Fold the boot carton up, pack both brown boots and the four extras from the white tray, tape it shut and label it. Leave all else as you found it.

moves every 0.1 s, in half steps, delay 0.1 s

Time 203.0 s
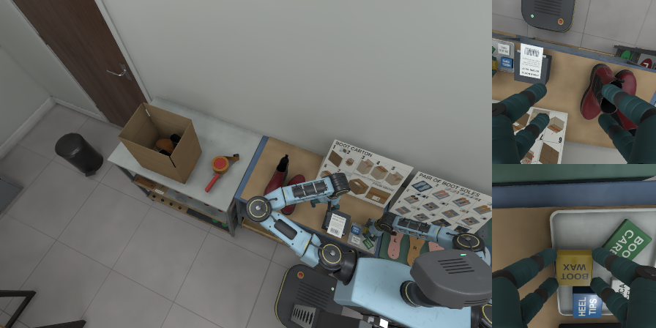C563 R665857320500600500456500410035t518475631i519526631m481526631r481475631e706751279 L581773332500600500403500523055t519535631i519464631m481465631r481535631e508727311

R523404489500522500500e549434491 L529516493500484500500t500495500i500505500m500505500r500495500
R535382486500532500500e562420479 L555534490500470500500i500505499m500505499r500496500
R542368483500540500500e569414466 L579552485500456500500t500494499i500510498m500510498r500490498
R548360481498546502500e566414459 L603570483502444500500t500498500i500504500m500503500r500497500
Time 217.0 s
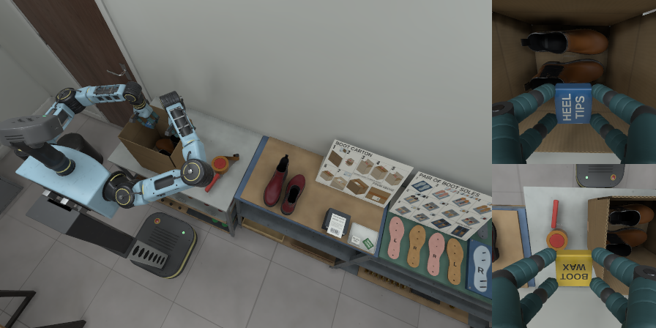C563 R424748409500600500408500538035t518474631i519526631m481525631r481474631e451705339 L372770442501600500408501539035t519525631i519474631m481474631r481525631e296729442

B500510500
hold
hold
hold
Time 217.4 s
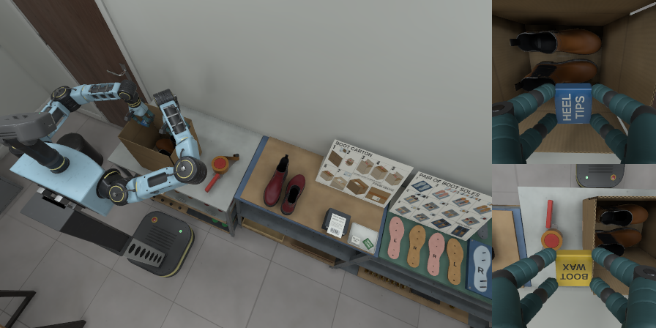C563 R420748410500600500408500538035t518474631i519526631m481525631r481474631e449705340 L368770444501600500408501539035t519525631i519474631m481474631r481525631e293729443

hold
hold
hold
hold
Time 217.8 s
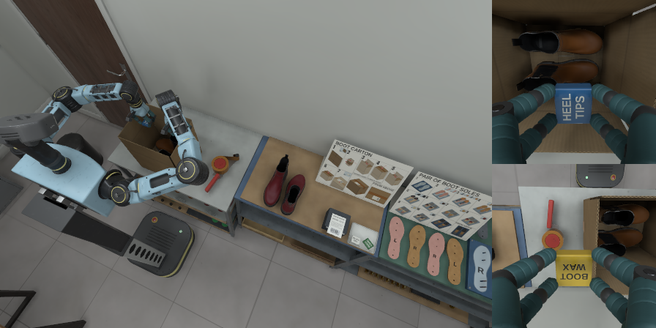C563 R421748410500600500408499538035t518474631i519526631m481525631r481474631e449705340 L369770443500600500408500539035t519525631i519474631m481474631r481525631e293729443

hold
hold
hold
Re499500506 Le498478500
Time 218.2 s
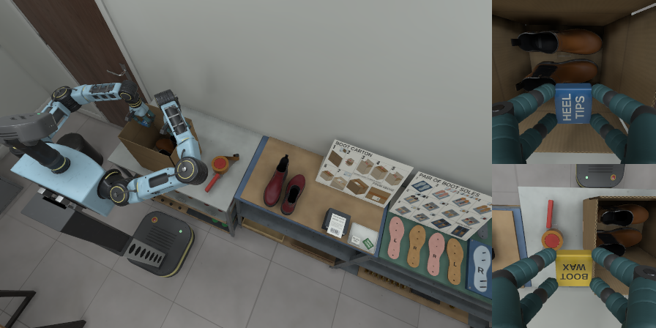C563 R421748410500600500408500538035t518474631i519526631m481525631r481474631e449705340 L369770443500600500408500539035t519525631i519474631m481474631r481525631e293729443

Le496446500
Le494416497
Le495404490
Le500406484
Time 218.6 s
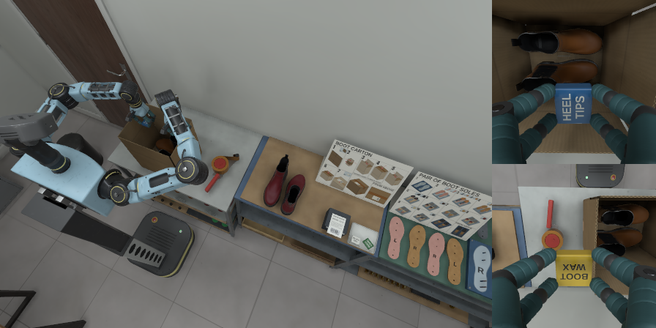C563 R421748410500600500408500538035t518474631i519526631m481525631r481474631e449705340 L369771443500600500408500539035t519525631i519474631m481474631r481525631e292717442

Le505404475
Le511412471
hold
hold
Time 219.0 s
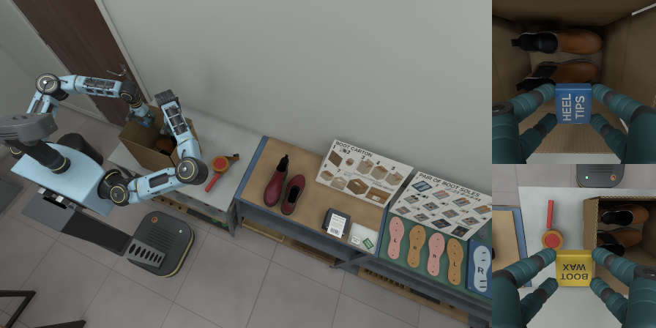C563 R421748410500600500408500538035t518474631i519526631m481525631r481474631e449705340 L369771443500600500408500539035t519525631i519474631m481474631r481525631e293703438

hold
hold
L492506499500502502500
L487516495503502506500e510500497
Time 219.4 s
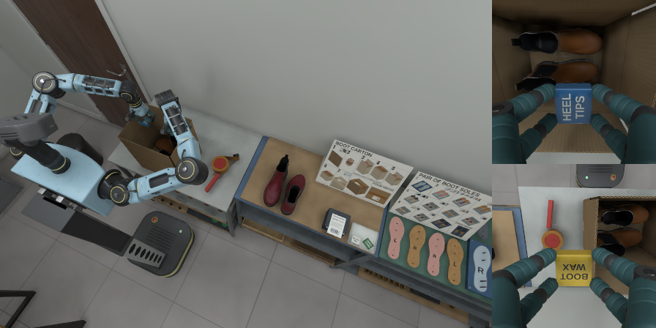C563 R421748410500600500408500538035t518474631i519526631m481525631r481474631e449705340 L369770443500600500408500539035t519525631i519474631m481474631r481525631e293702438

L483540494505504510500e516506498
L483566494505504511500e520516500
L483600496505504510500
L487626495503502508500
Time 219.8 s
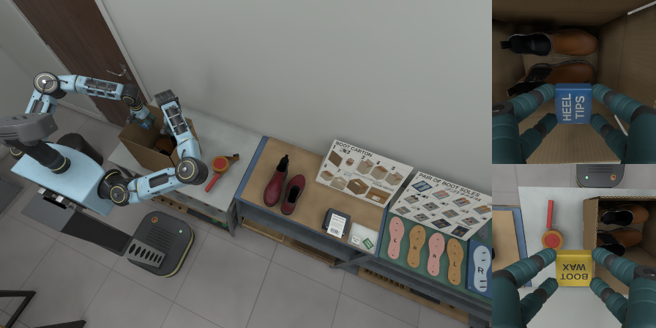C563 R421748410500600500408500538035t518474631i519526631m481525631r481474631e449705340 L367778443495600502409494541035t519525631i519474631m481474631r481525631e296704438

L490644497e533568508
L494654497e533578506
L496658498502500500500e536582500
L496660496e540592496
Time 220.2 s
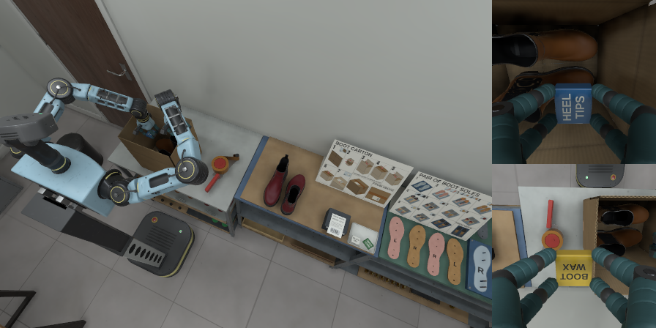C563 R421748410500600500408500538035t518474631i519526631m481525631r481474631e449705340 L366803443492600503409491541035t519525631i519474631m481474631r481525631e302717439

L496660496
L498656496e525616485
L498644498
L496626498
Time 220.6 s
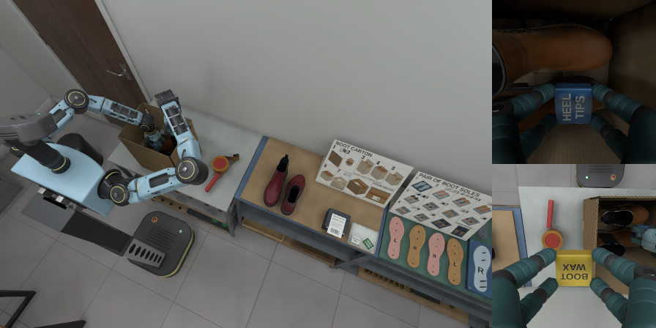C563 R421748410500600500408500538035t518474631i519526631m481525631r481474631e449705340 L366831443491600503409491541035t519525631i519474631m481474631r481525631e307736437

L496598498e507590475
L496572498
L496546498
L494534497t500494499i500509498m500508498r500490498
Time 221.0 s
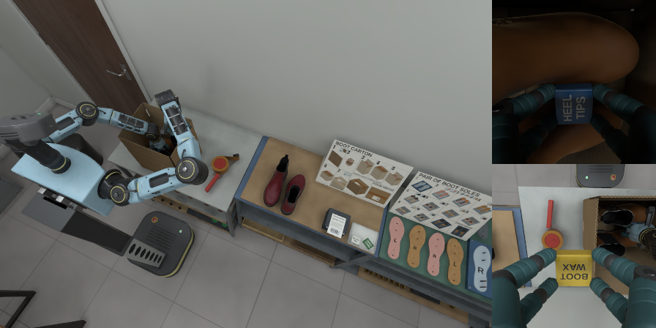C563 R421748410500600500408500538035t518474631i519526631m481525631r481474631e449705340 L366847443492600503409491541035t518526631i519474630m481475631r481526631e309748433

Lt500498499i500503499m500503499r500497499
L498504498t500501500i500499500m500499500r500501500
Lt500503500i500497500m500497500r500503500
Lt500505500i500495500m500495500r500505500
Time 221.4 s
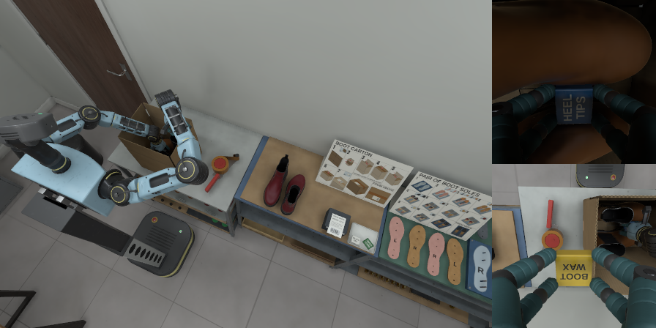C563 R421748410500600500408500538035t518474631i519526631m481525631r481474631e449705340 L366850443492600504409491541038t518527631i519473630m481474631r481528631e309750433

Lt500507500i500492501m500493501r500506500
Lt500505500i500491501
Lt500502500i500491501m500497500r500502500
Li500492501
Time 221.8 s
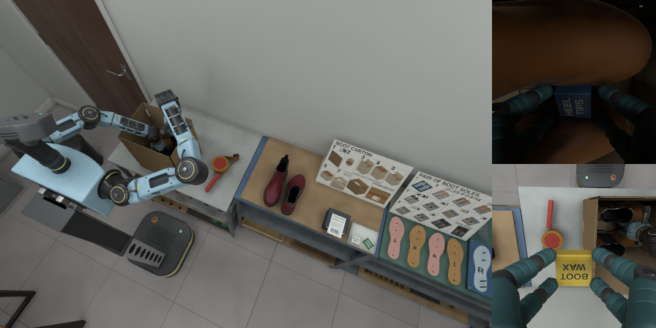C563 R421748410500600500408500538035t518474631i519526631m481525631r481474631e449705340 L366850443492600504409491541048t518533631i519469631m481468631r481533631e309750432

L498492496i500493500
Rt500507498m500489497r500512497 L498482496i500494500
L498458498
L498430500
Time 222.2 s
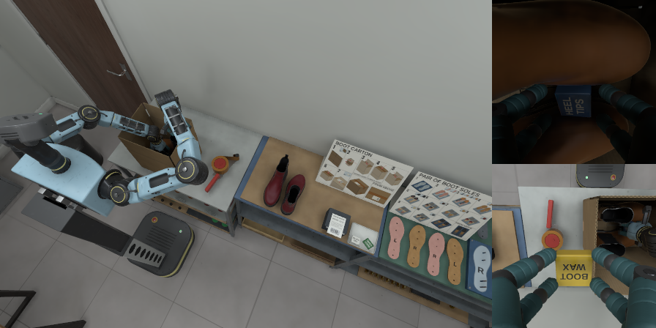C563 R421748410500600500408500538035t518475631i519526631m481526631r481474631e449705340 L366849443492600504409491541055t518533631i519463631m481467631r481533631e308748434

L496396500i500499500e479432530
L496370500i500504500e473416531
L496348498i500505500e469404528
Re500496500 L496334498i500505500e468402522
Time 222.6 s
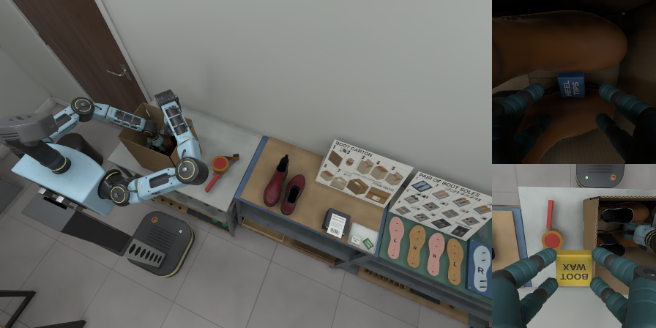C563 R421748410500600500408500538035t518475631i519526631m481526631r481474631e449705340 L366831443492600504409491541055t518533631i519463631m481467631r481533631e303734439

L496328498e469402513
R494498499 L496326498i500502500e467410508
R484502504 L494328499498498500500e468414501
R471510513 L486334498498494500500e466420498
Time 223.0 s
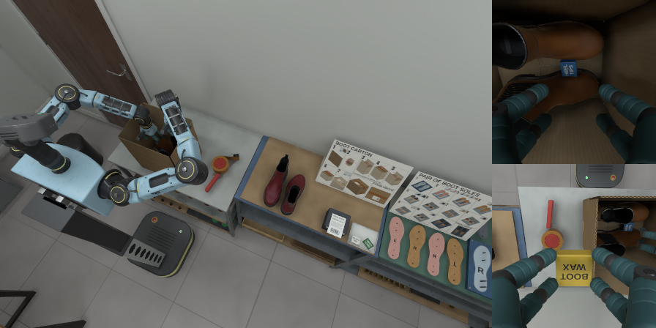C563 R421748410500600500408499538035t518475631i519526631m481526631r481474631e449704340 L366802443493600504409492541051t518533631i519466631m481467631r481533631e297717441

R448522526 L463354496500480500500e449428497
R428532540 L437376495500466498500t500494500i500506500m500506500r500494500e430438500
R405542553500502500500 L401408495502446498500t500498499i500503499m500503500r500497499e399444499
R388548562 L372434492502428496500t500495499i500508499m500508499r500491498
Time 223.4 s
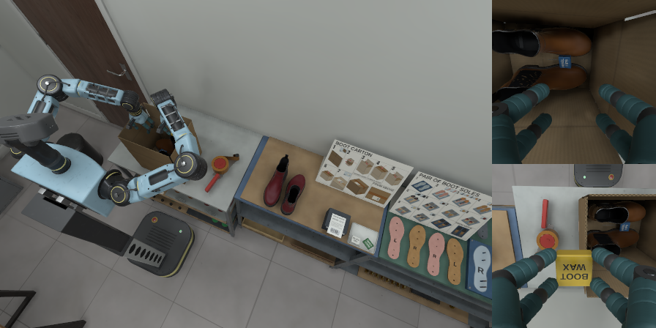C563 R412752415500600500408500538035t518475631i519526631m481526631r481474631e446702349 L360777442494600504405493529046t518531631i519469631m481469631r481531631e285705441

R379552567 L350458490502416496500t500495500i500505500m500505500r500495500
R375554568502502500500 L342472487501408494500r500496500
R374556566e429504608 L337484485499406494500t500496501i500504501m500504501r500496501e335502464
R378558565502502502500e419508605 L335492486500404496500t500499500i500502500m500502500r500498500
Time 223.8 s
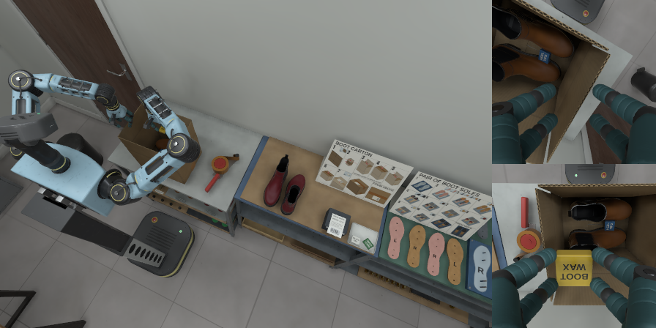C563 R392761427501600499408501540035t518475631i519526631m481526631r481474631e436702368 L335770441496600503402497481035t518525631i519474631m481475631r481525631e258702438

R384560563502502502500 L337500485500404496500t500495498i500508498m500508498r500492498
R396560558 L347508484498408496500t500497499i500503499m500503499r500497499
R428544538 L394508487498434498500t500495499i500507498m500507498r500493498
R464522518 L445506490t500500501i500501500m500500501r500500501
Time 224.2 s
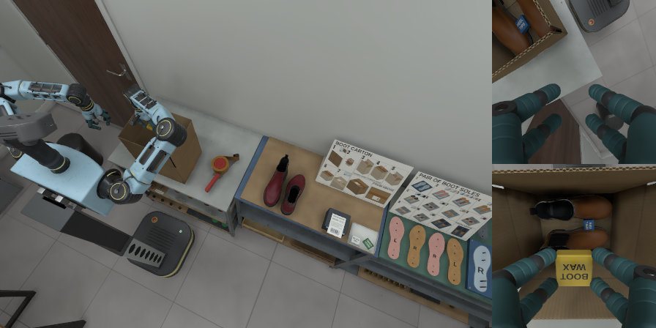C563 R373771438501600499409501541035t518475631i519526631m481526631r481474631e422705383 L308770439499600501426500432026t518521630i519479630m481480630r481520630e231710426

R492506503 Lt500502501i500498501m500497501r500503501
hold
Li500497501
hold
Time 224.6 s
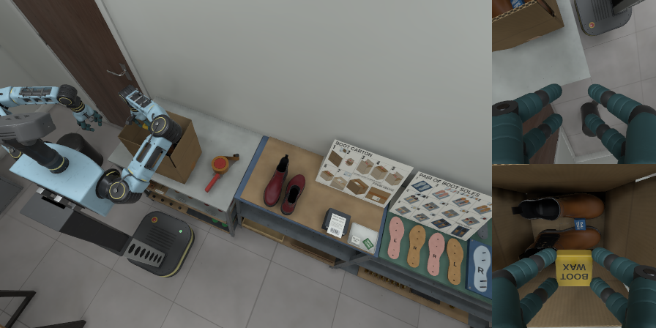C563 R371773440500600500409500541035t518475631i519526631m481526631r481474631e422705384 L304771438499600501433500426028t518523631i519479631m481478631r481521631e230711425

hold
R479534508500502500500 L457504495500478498500
R467572516e467532532 L424508490500456498500
R467610516500502498500e462550538 L418510489500452498500
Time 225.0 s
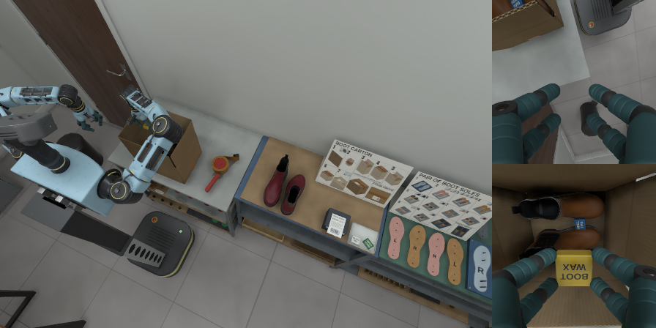C563 R369776441500600500409500541035t518475631i519526631m481526631r481474631e419708386 L301771438499600500438500422029t518523631i519478631m481477631r481522631e224716420

R479628508e471558531 L435510491500462498500
R492640501e479570526 L463506494500478500500
R502648498e480576522
R506650497e476580521
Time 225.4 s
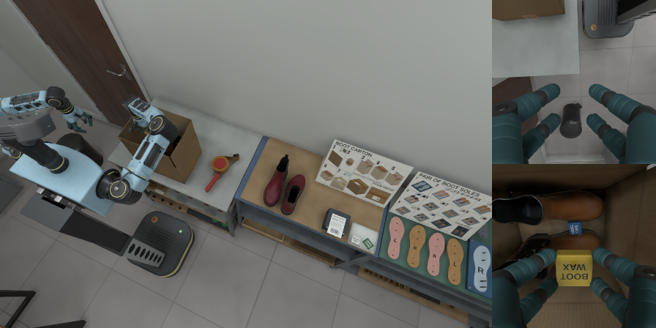C563 R365798443501600499409501542035t518475631i519526631m481526631r481474631e415719391 L290773437501600500455500410029t518523631i519478631m481477631r481522631e218723413

R504650498e473582515
R502646496e471586511
R499642494e467588508
R499630494e466584502
